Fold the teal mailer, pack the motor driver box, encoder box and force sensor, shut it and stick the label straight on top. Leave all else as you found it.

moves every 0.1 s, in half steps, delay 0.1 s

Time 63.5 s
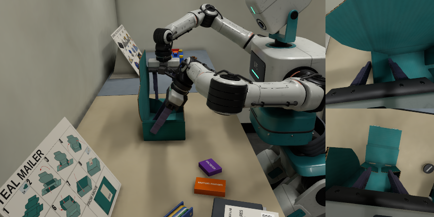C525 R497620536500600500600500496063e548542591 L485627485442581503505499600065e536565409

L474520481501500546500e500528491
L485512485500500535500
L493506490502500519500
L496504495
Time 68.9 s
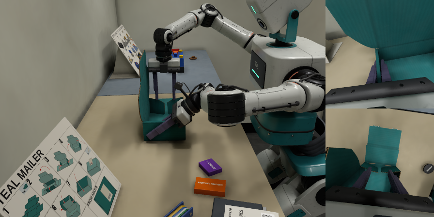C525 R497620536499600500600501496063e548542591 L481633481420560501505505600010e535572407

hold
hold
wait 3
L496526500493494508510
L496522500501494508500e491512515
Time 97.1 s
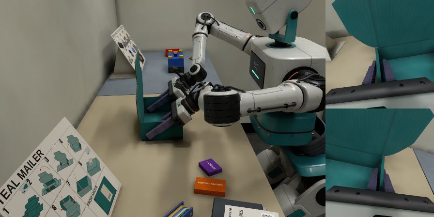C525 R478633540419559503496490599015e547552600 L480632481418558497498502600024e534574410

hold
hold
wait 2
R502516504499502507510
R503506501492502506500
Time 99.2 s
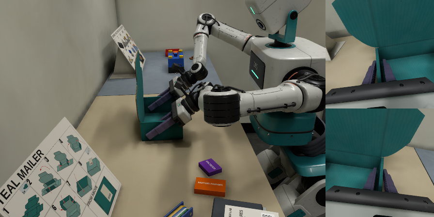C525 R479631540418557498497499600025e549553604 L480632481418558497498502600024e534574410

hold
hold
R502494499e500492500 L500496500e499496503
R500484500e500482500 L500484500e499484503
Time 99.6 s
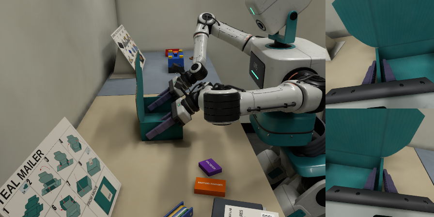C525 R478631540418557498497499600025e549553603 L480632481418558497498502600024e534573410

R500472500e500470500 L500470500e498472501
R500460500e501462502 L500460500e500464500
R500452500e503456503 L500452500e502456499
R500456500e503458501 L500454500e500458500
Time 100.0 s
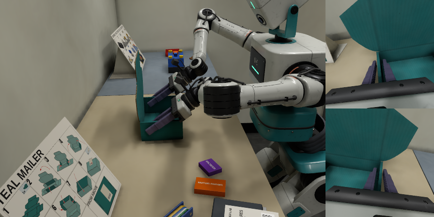C525 R479625540418557498497499600025e549547604 L480626481418557497498502600024e534567411

R500460500e500460500 L500460500e500462500
R500462500e500460500 L500462500e500462500
R500460500e500462500 L500460500e500462500
R500462500e500462500 L500462500e500462500
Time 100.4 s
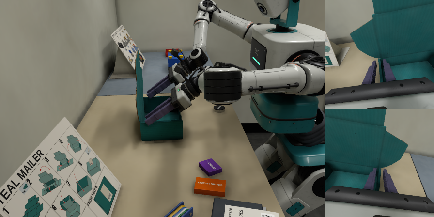C525 R479615540418558498497499600025e550537604 L480616481418557497498502600024e534558410

R500462500e500462500 L500462500e500462500
R500464500e500462500 L498464501e500462500
R500464500e498464501 L500464500e500464500
R500462500e498460501 L500460500e500460500
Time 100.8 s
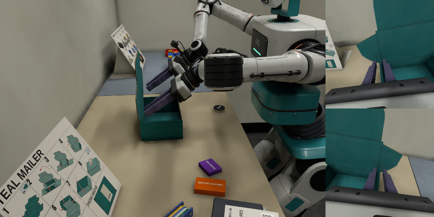C525 R479606540418557498497499600025e550529604 L480608481418557497498502600024e534550410

R500458500e500456500 L500456500e500456500
R500460500e500458500 L500460500e500458500
R499460498e500460500 L500462500e500460500
R499462498e500462500 L500464500e500462500
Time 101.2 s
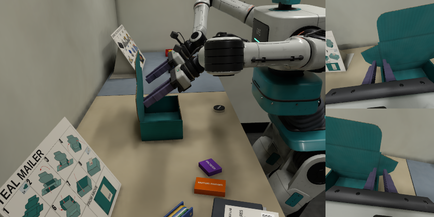C525 R479598540418557498497499600025e550520604 L480599481418557497498502600024e534541410

R500464500e500464500 L500464500e500464500
R500468500e498466501 L500468500e498466501
R500476500e496472500 L500476500e499470503
Re496484500 Le499484503
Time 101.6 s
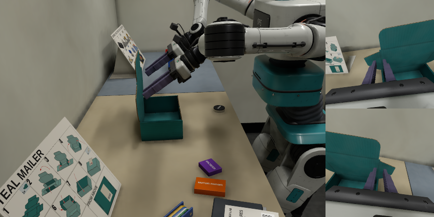C525 R479590540418558498497499600025e550512604 L480591481418557497498502600024e534532410

L500498500
hold
R500498500
hold
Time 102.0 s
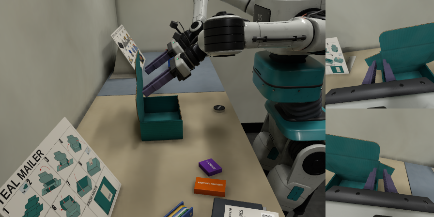C525 R479589540418558498497499600025e549510603 L480590481418557497498502600024e533530411

L499500498500500500540
L518512472507486492540
L546530436518470481540
L562540413522460475540e526516451
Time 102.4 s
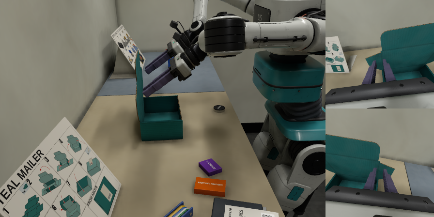C525 R479588540418558498497499600025e549510603 L482591479420559495494500600024e534531409

L566540407519456474540
L564540408518454477540
L565542410516452477540
L564544408514450478522e537514455
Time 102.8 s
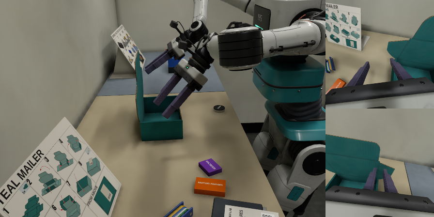C525 R479588540418557498497499600025e549510603 L495599459435574482462489592089e541535397

L564542408511448480500
L565542410510448483500
L565542410508448483500
L565540410503448483500
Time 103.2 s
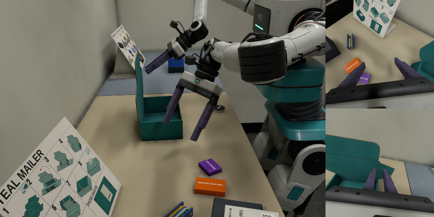C525 R479588540418557498497499600025e549510603 L509609439457585469429488569111e550539387

L563540410502448484500
L559538417499450487500e543504468
L553534423498456490500
L535522447497470493500
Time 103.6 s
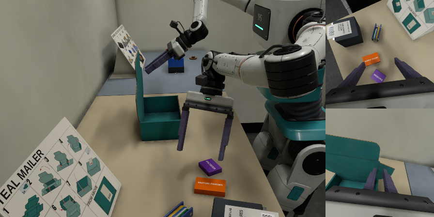C525 R479588540418557498497499600025e549510603 L523618420481589459407497536111e560542378

L519510474498484496500
L506504493
hold
L500500500
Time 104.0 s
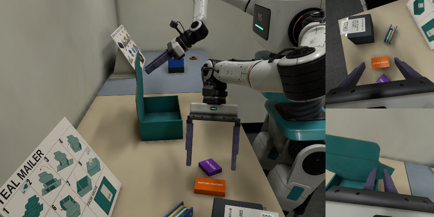C525 R479588540418558498497499600025e549510603 L528621413490589456402500522111e565543376

hold
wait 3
L500498500
hold
hold
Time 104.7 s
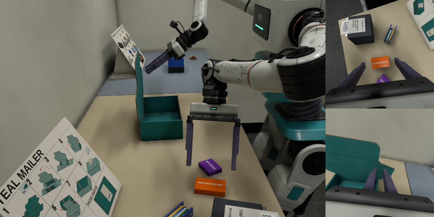C525 R479588540418557498497499600025e549510603 L528621413490589456402500522111e565543376

L499520492
L496540486
L495546485
L495546489
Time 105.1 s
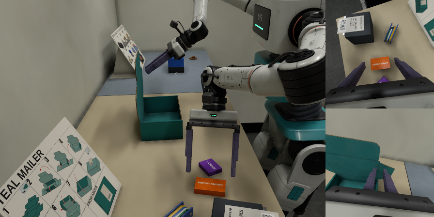C525 R479588540418558498497499600025e549510603 L528626411490589455402500522111e565544375

L497548493
L498544495
L498526496
L500508500
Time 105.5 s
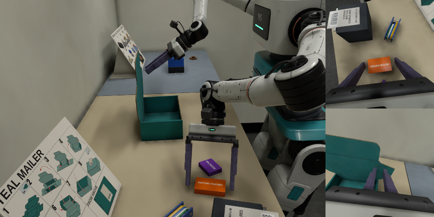C525 R479588540418558498497499600025e549510603 L527636409490589455402500522111e565548376

hold
L500500500
L500500500500500500469
L500500500
hold
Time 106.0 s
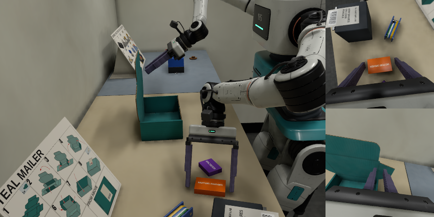C525 R479588540418557498497499600025e549510603 L527636409490589456402500522111e565548376

hold
hold
hold
R502500505 L500496500
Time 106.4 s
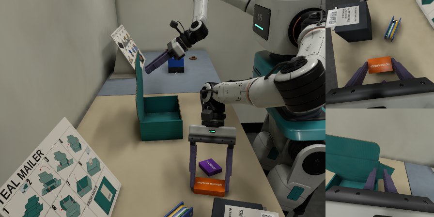C525 R479588540418557498497499600025e549510603 L527636409490589456402500522084e565548376

R514504535e523532551 L500478500500500500493
R528510568e549564594 L500458500500500500504
R536512585e571570604 L501448502
R533510577e577558588 L497450508500504500500
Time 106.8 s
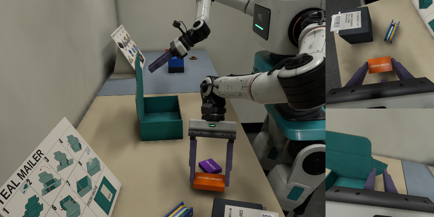C525 R483590550418558498497499600025e554517614 L527630409490589456403500522084e566547375

R519506546 L477460547503518497500
L458470591506534495500e435488540
L445476612506542495500e420488556
L447476616506544495500e426494560
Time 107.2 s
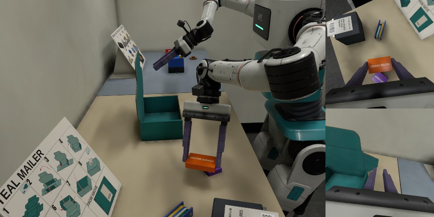C525 R486591558418558498497499600025e565524625 L521622422484591461408501539084e560544379

L449476617505544498500e430492564
L449476615506544499500
L447474616504544500500
R500498500 L447474616504544500500
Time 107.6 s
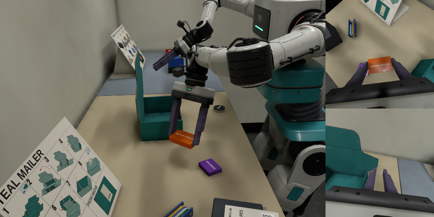C525 R486591558418558498497499600025e565525625 L510616448475592471426501567084e544542393

L449476615503544503500e455486575
L449476615503544503500e460482573
L447474616502546504500
L447476616501546506500
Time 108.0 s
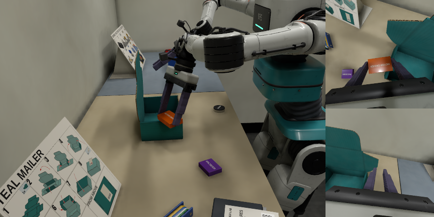C525 R486591558418558498497499600025e565524625 L498611473467593482452500588084e533539410

L447480616500544509500
L448490613500542509500e480496577
L452508603499540507500e485502570
L460524586499536507500e491512559
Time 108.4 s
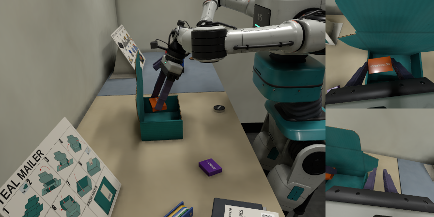C525 R486591558418558498497499600025e565524625 L487608499458591493483500599084e528538427

L475524553499522507500
L488512523500510504500
hold
hold
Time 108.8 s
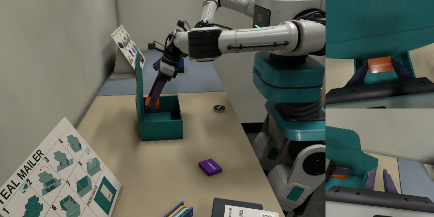C525 R486591558418558498497499600025e565525625 L482612509455589499498500600084e527540437

hold
hold
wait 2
L500540500
L500580500
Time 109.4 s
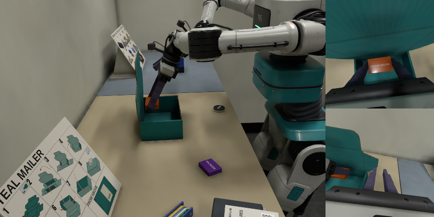C525 R486591558418558498497499600025e565525625 L482612508455589499498500600084e527540436

L500598500e504552509
L500590500e505544511
L500564500e504532509
L500534500e502518505
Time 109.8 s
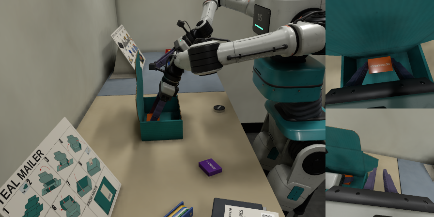C525 R486591558418558498497499600025e565524625 L482633508455589498498501600084e527550439

L502514499
hold
hold
hold
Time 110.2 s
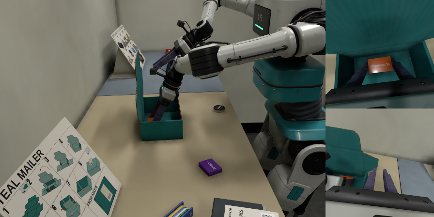C525 R486591558418558498497499600025e565524625 L482635508455589499498500600084e528552439

L500500500500500500513
hold
hold
hold
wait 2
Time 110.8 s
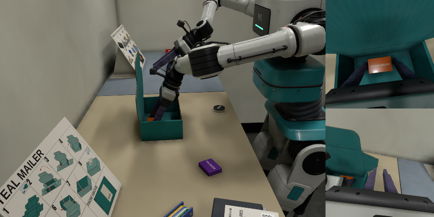C525 R486591558418558498497499600025e565524625 L482635508454589499498500600097e528552439

L500492500
L498456501
L498418501
L502402499e494442487
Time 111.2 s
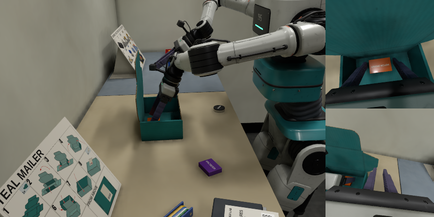C525 R486591558418558498497499600025e565524625 L482629508454589499498500600097e527550438

L506406493499498498500
L527436457503494492500
L552468420506490484500
L562484400505486482500
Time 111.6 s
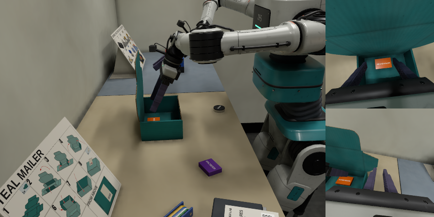C525 R486591558418558498497500600025e565525625 L486612502458591499495498600097e527540432

L566486398505484482500e529490399
L567490400504484480500e536490400
L567496400504484480500e544494403
L568506397504484480500e553502404
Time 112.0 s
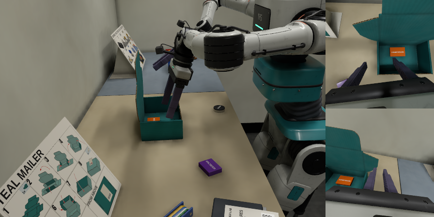C525 R486591558418558498497499600025e565524625 L500609481470595500484495599097e533538410

L568514397504484479500e562504409
L567524400502484479500e566506418
L568530402502484479500
L568536402502484479500
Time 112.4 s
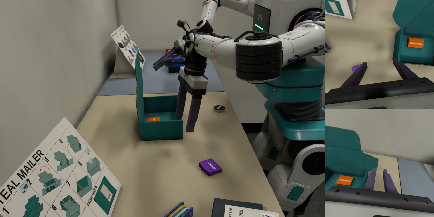C525 R486591558418558498497499600025e565524625 L515612459483599500472495596097e547538390

L564538403500486480500
L559536412499486483500
L550530425500488485500
L533518452500492489500
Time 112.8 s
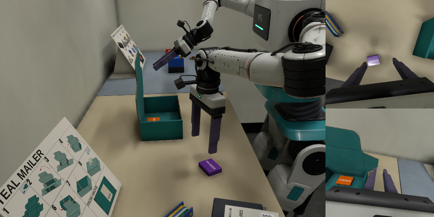C525 R486591558418558498497499600025e565524625 L528619439496600500461498592097e565541375

L514508478
hold
hold
hold
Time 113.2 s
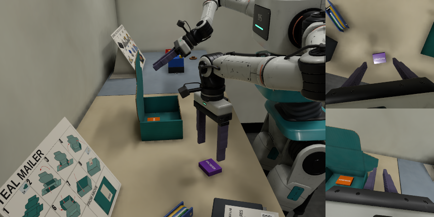C525 R486591558418558498497499600025e565524625 L531621434500600500459500591097e572542372

L500522496500498500489
L501542493
L504550494
L503548497
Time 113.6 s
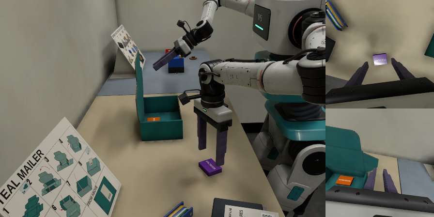C525 R486591558418558498497499600025e565524625 L532627433500600500458500591086e572543372

L501548497
L499546498500500500500e491506504
L500528500
L500508500
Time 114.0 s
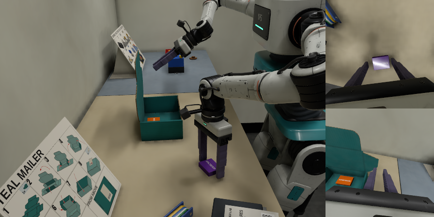C525 R486591558418558498497499600025e565524625 L532637433500600500458500591086e571546373

hold
hold
L500500500500500500469
hold
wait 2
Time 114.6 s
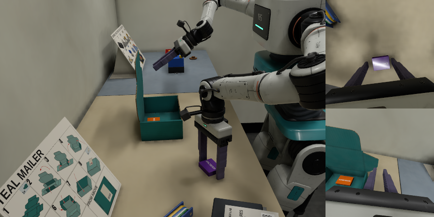C525 R486591558418558498497499600025e565524625 L532638433500600500458500591086e570546373

hold
hold
R501500508 L500496500500500500493
R502500549e556530541 L500478500
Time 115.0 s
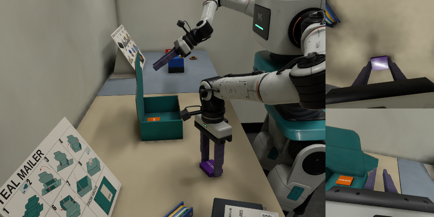C525 R486591558418558498497499600025e565524625 L532638433500600500458500591059e570546373

R504500592e605552567 L500458500
R505500614 L501448502
R504498608 L498448510500498500500
R503500565 L481452546500484500500
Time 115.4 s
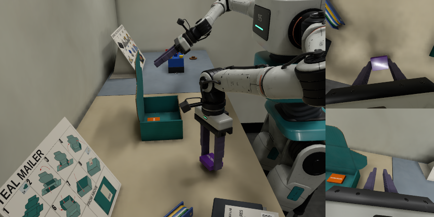C525 R487591575418558498497499600025e583532636 L532630433500600500458500591059e572544372

R499500522 L466456585499468498500
L457458605499462498500e394490567
L457458609500462500500
R502500499 L461458608501462502500
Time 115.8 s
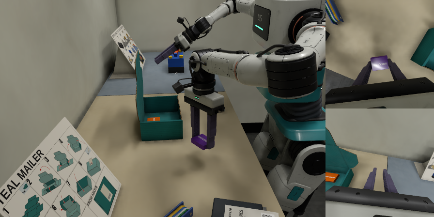C525 R487591583418558498497499600025e592534639 L526620448501600499441501581059e557542381

L461460608501462502500
L457466609503462501500
L458472611503462501500e439488598
L459482613501462502500e445486603
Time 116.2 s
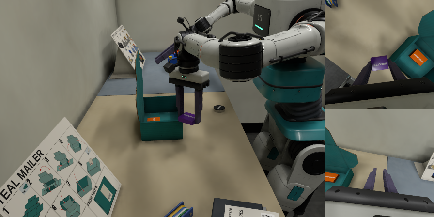C525 R487591583418558498497499600025e592534639 L517611472501600499420501561059e538540401

L457492614501462502500
L455502614501460502500
L455510614503460501500
L456514612502462504500
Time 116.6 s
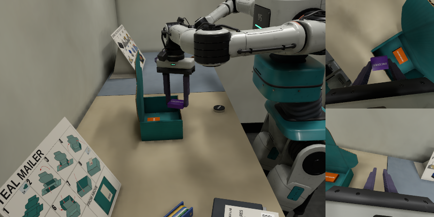C525 R487591583418558498497499600025e592534639 L508609497501600499406501534059e528539426

L455516610502464504500
L459516604502466504500e506508616
L463514589502470504500e514504604
L474508555502480504500e513502562
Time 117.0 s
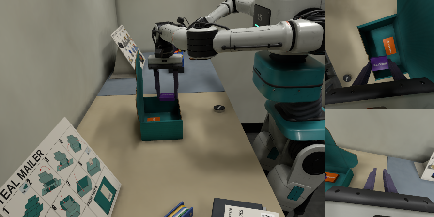C525 R487591583418558498497499600025e591534638 L499612521502600499400502507059e527541453

L486506524
L493502503501498502500
hold
L499500498
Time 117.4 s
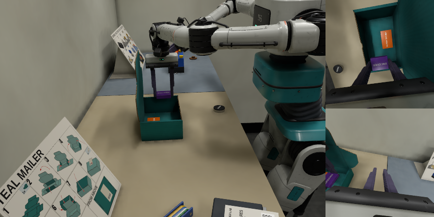C525 R487591583418558498497499600025e592535639 L496613529500600500400500498059e529542462

hold
L499506498
L499540498
L498578501
